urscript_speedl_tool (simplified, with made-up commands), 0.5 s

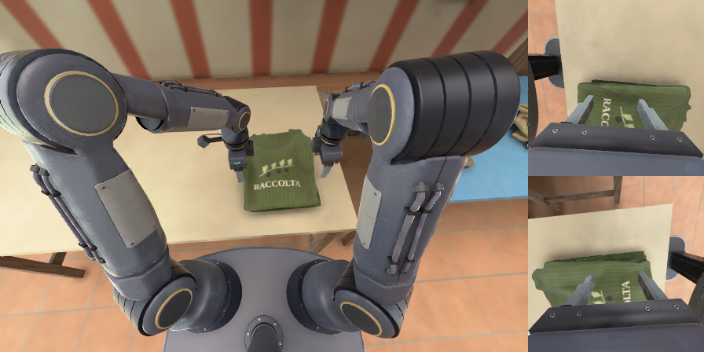R 185 571 395, 0 100 0, 6 0 -100, 80. L -75 571 378, 0 100 0, -7 0 100, 80. Base. Camera 731, 0 86 52, 100 0 0

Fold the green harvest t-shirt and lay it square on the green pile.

right: speedl(in_tool([-0.003, -0.036, 0.000, 0.00, 0.00, 0.00]), a=5)
right: rq_move(70)
left: speedl(in_tool([-0.003, 0.038, 0.000, 0.00, 0.00, 0.00]), a=5)
left: rq_move(70)
set_base([0.000, 0.000, 0.000])
